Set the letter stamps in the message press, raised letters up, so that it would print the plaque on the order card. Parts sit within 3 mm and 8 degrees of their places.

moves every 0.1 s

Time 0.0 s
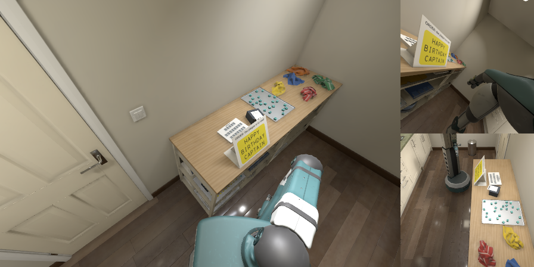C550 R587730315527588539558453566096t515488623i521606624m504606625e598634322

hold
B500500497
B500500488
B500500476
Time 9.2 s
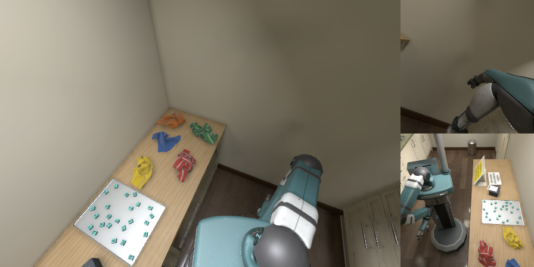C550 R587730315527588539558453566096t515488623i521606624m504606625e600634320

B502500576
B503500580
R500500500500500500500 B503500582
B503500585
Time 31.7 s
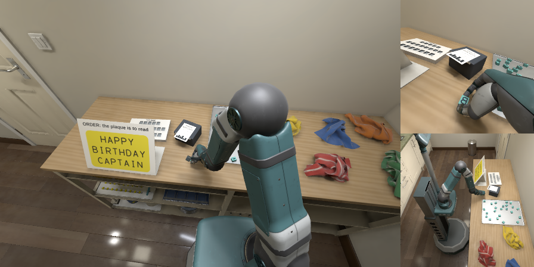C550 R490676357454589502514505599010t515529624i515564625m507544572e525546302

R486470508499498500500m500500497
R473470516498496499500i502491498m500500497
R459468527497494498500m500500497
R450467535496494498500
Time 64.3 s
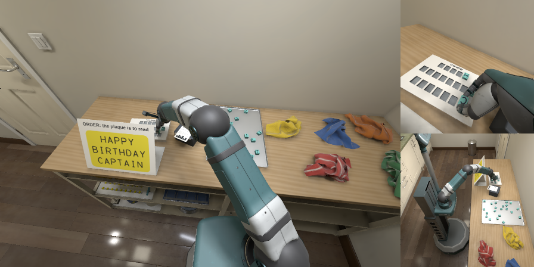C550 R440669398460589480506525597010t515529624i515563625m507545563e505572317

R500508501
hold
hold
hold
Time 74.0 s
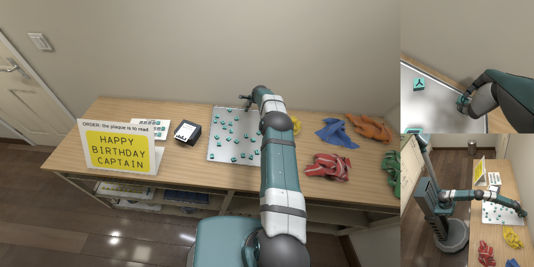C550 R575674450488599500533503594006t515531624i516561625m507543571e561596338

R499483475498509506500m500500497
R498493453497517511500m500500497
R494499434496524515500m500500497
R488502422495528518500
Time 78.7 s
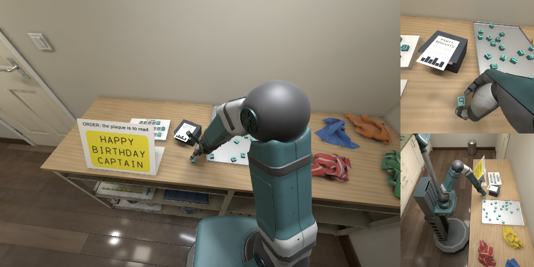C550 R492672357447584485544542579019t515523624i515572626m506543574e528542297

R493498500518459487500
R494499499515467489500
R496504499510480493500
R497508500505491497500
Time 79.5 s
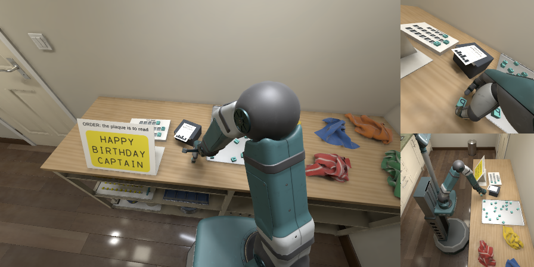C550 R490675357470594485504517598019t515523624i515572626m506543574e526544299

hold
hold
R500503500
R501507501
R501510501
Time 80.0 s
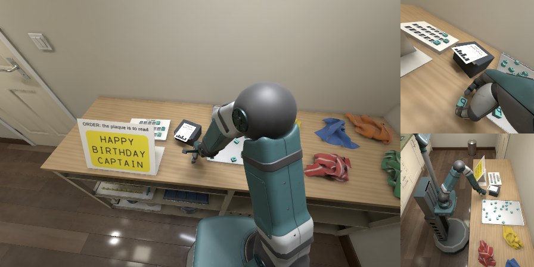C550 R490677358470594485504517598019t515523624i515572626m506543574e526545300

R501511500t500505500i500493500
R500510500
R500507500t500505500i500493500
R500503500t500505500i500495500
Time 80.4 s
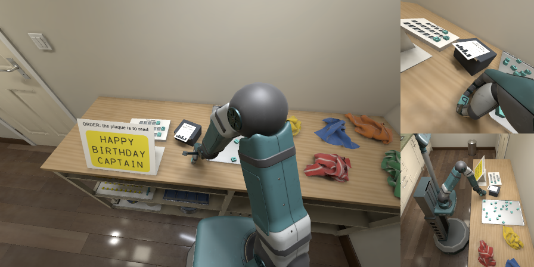C550 R490680358470594485504517598012t515527625i515565626m506543574e524547303

Rt500501499i500497499
Rt500504499i501494498m500500499
R500500500t501508498i502490497m500500497
R500495500t501511497i502489497
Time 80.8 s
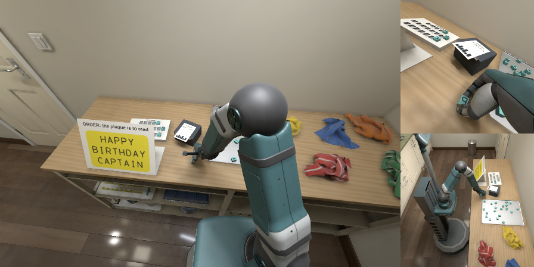C550 R490680358470594485504517598010t515527624i516563625m507543573e524547304

R500489500m500500497
R501481500m500500497
R501478500500501500500m500500497
R502486500500504503500m500500497
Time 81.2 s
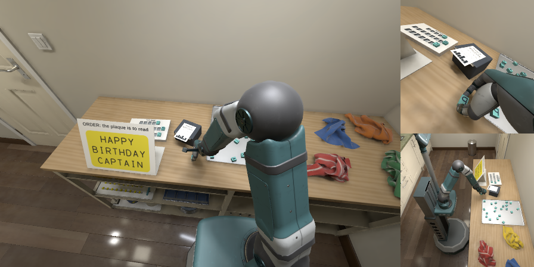C550 R491673358469594485505517598010t515528624i516563625m507543569e526543299

R502497499500508505500
R502505499501509506500m500500497
R502509499501508506500
R502513499
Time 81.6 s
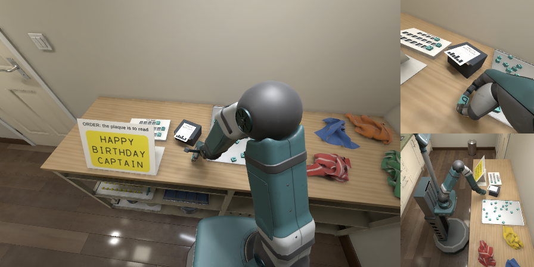C550 R491675357460591490515517597010t515528624i516563625m507544566e527543299

R501516500500502501500m500500497
R501514500
R501510500t501507499i501492498m500500499
Rt500502499i500497499m500500501
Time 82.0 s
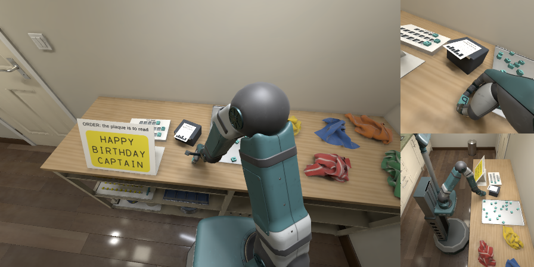C550 R491680357460591490516517597010t516528624i516563625m507544564e525547304

R500501500t500499500i500501500m500500502
Rt500497500i500503500
Rt500496500i500504500
Rt500497500
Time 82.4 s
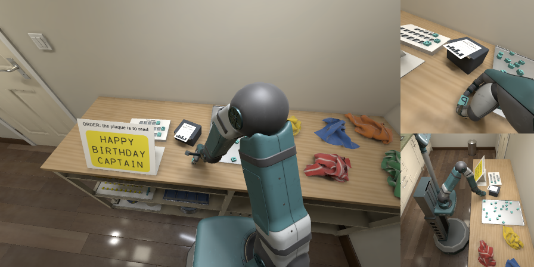C550 R491680357460591490516517597015t515525624i516567625m507544565e525547304

Rt500499500i500504500m500500502
Rm500500505
Rm500500506
Rm499500506
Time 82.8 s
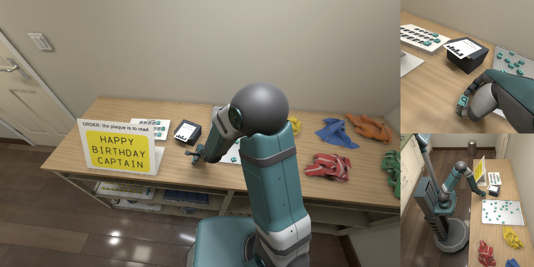C550 R491680357460591490516517597017t515524624i516570625m507543571e525547304

hold
hold
R500496500t500498501i500501500m500500501
R500491500m500500501
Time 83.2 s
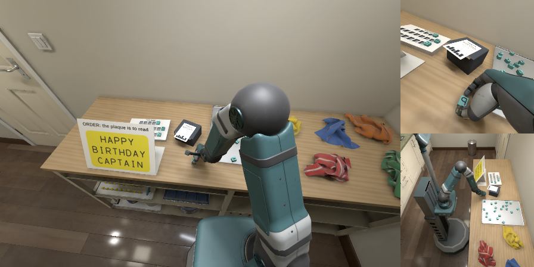C550 R491679357460591490516517597018t515523624i516571626m506543573e525547303

R500484500t500498500
R500481500
R500485499502500501500
R500493498505499502500
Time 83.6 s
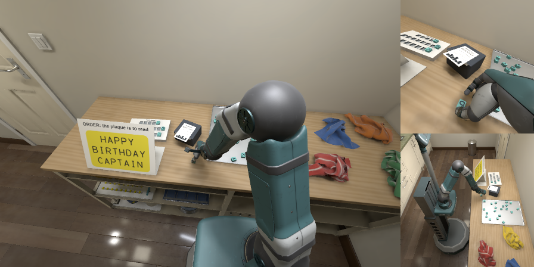C550 R491673357459591492515515598020t515522624i516571626m506543574e527543298

R500499498507499503500
R500502498508499503500
R500505498507499502500
R500508499504499501500
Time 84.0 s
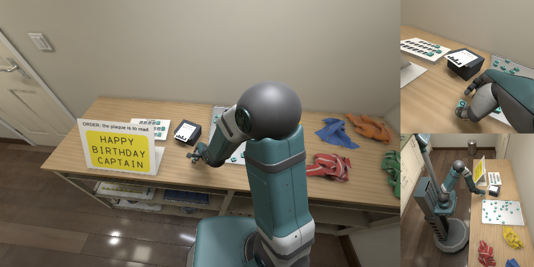C550 R491674357456590500513506599020t515522624i516571626m506543574e526544300

R500513500
R500516500t500505500i499495500
R500514500
R500508500i500494500
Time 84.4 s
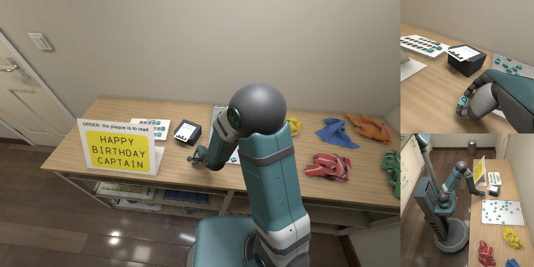C550 R491680357456590501513506599014t515526624i515567626m506543574e524548304

R501504500t500504500i500494500
Rt500503500
Rt500503500
R500499500t500502500i501496499
R500495500t500506499i501492498m500500498
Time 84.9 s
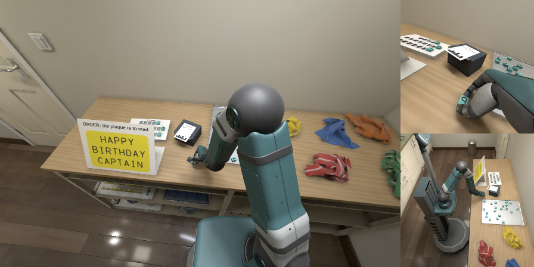C550 R491680357456590501513505599011t515528625i515564626m506543574e524548305

R500488500t501510497i502489496m500500497
R500474500m500500497
R499463501t501512497i502489497m500500497
R494462505501500501500m500500497
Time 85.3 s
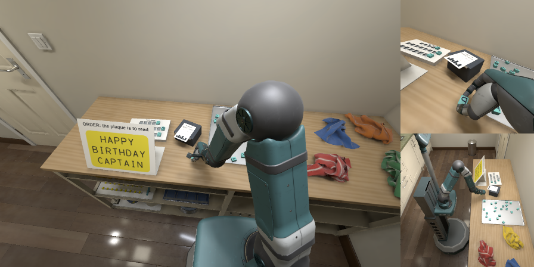C550 R491671357456590501513505599009t515528624i516562625m506543571e528542297

R486468512501499501500m500500497
R472473526502498502500m500500497
R459476538503497503500
R451480546503497504500m500500497
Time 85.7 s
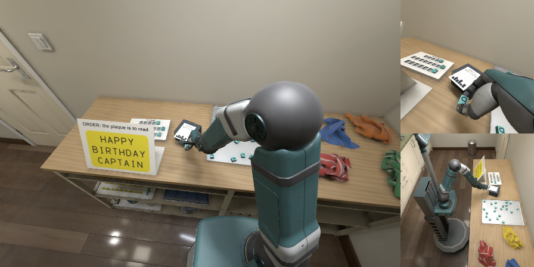C550 R481659367453588502510503599009t515529624i516563626m506543567e527540293

R448483549504497504500
R447487549504497505500m500500497
R447491549504498505500
R446497550504498505500
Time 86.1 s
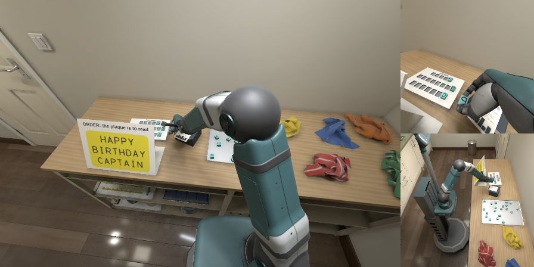C550 R459653387448585504506499600009t515529624i516563626m506543564e519548302

R447503550504498505500m500501499
R447508550504499506500
R449512550504499506500
R452516547504499505500
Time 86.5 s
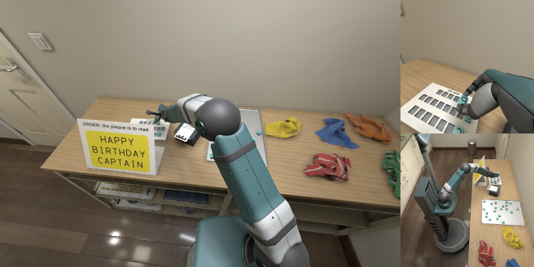C550 R436655408443582507505495600010t515529624i516563626m506544563e508565315

R457520542504499505500
R470522530503500504500
R483523518502500503500
R494524508
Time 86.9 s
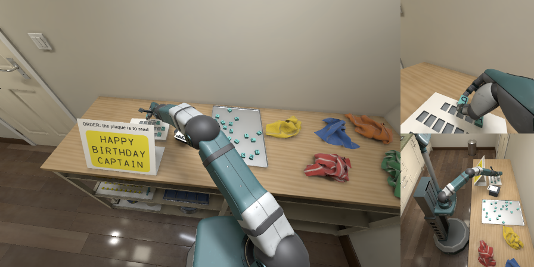C550 R423663420439579509504492600010t515529624i516563626m506544563e501586323

R499525503
R501519501
R501512500
R501505500501500501500
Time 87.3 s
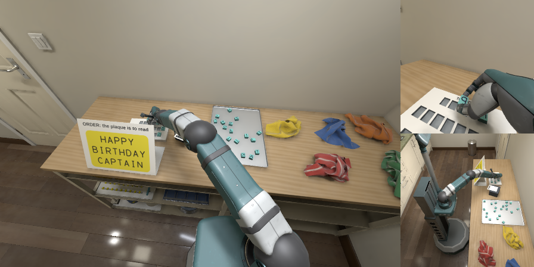C550 R422671421439579509504491600010t515529624i516563626m506544563e499592324

hold
hold
hold
R500502501501501503500
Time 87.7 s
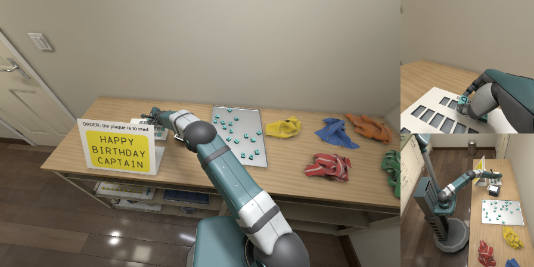C550 R422672421438578510504491599010t515529624i516563626m506544563e499592324

R501505502502502505500
R501508501502502504500
R501508501
R500507500
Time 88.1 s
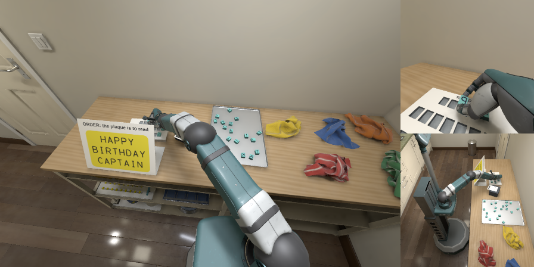C550 R422674422435575513507489599010t515529624i516563626m506544563e499594325

R500505500
R500503499t502511498i501489497m500501500
R501501498
R501500499498500499500
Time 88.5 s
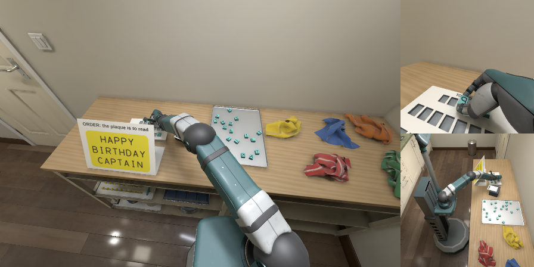C550 R422676422435575513507489599010t516529625i516563626m506545563e499595325

R500500500497500498500
R499501502495500497500t501508498i501490498
R499502502493500496500t501506498i501492498
R499501502492500496500t500505498i500493498m500499501
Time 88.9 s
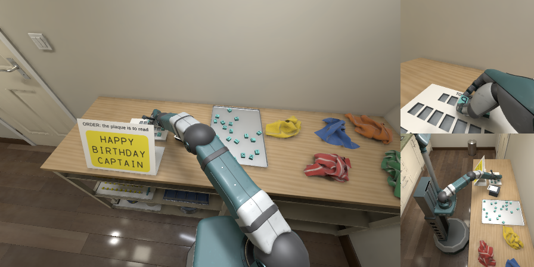C550 R422676422438578508507495600010t516529625i515563626m506545563e499596325

R500502502493500496500t500504499i500494498m500499502
R500502502496500497500t500503499i500495498m500499504
R500501501497500498500t501504499i501495499m500500502
Rt500502500i500499500m500500499
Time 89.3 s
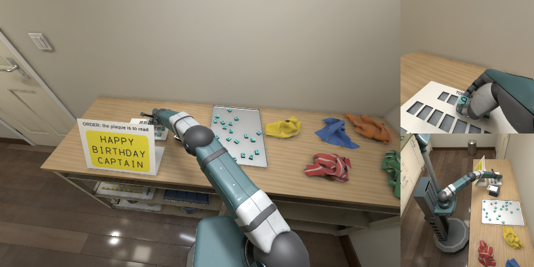C550 R422677422442581503507502600011t516527624i515563626m506544566e499599326

Rt501500500i500501500
Rt500497500i499504500
R500501501t500495500i499506500
Rt500495500i500508500m500500504
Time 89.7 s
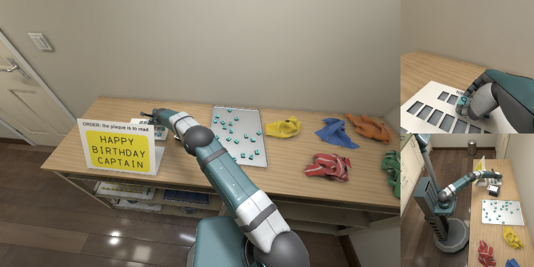C550 R422677423442581502507503600014t516525624i515565626m506544564e499599326

Rt500498500
Rt499501500i500506500
Rm500500506
Rm500500506
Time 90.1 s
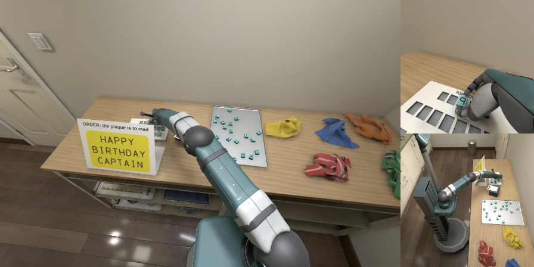C550 R422677423442581502507503600018t515524624i516571625m506544569e499599326

hold
hold
R500495500i499501500m500500501
R500489500
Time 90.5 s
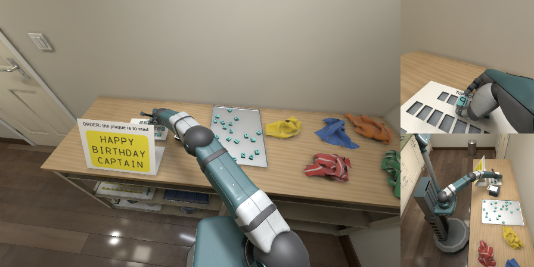C550 R422676423442581502507503600019t515524624i515572625m506544573e499599326

R502482500i500499500
R507478501501499498500i500498500
R524480505503497494500i500497500
R542484509506496490500i500498500
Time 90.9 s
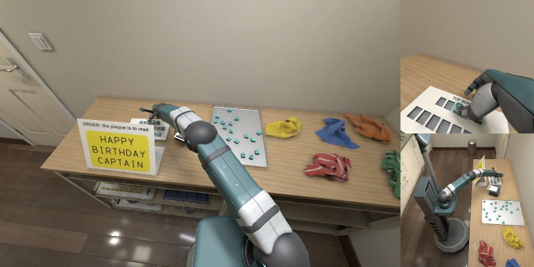C550 R426669423445583503506500600018t515524624i515571625m506544574e501592325

R560486511507494487500
R570485511508493483500
R575486509508492482500
R577488507507491481500
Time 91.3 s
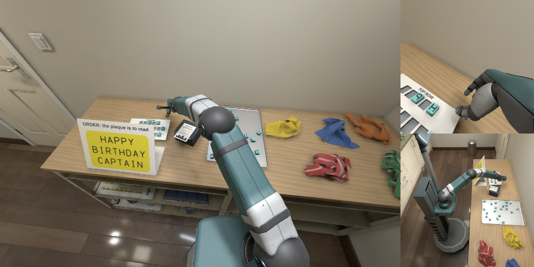C550 R454663428463593509495489599017t515524624i515570625m506544574e512577325

R577490504506491480500
R577492502506491480500
R577494500505492480500
R576497497504492481500
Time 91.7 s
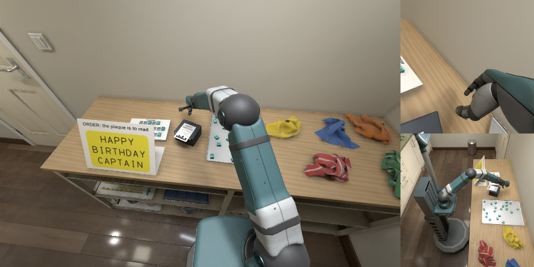C550 R486660429488598514479483596017t515524624i515570625m506544574e524566324

R576499494504492480500
R576500492503491480500
R576502489502492480500
R576504487501492480500
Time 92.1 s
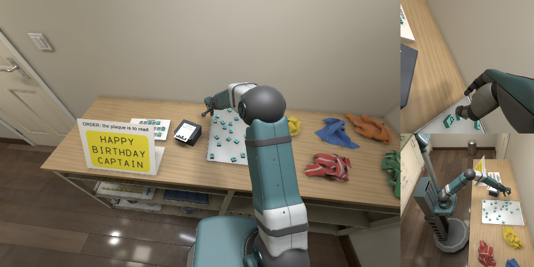C550 R517660426514597520463486592017t515524624i515570625m506544574e536559321

R576507484500492480500
R576509481500492480500
R576510478499492480500
R575512476498493481500
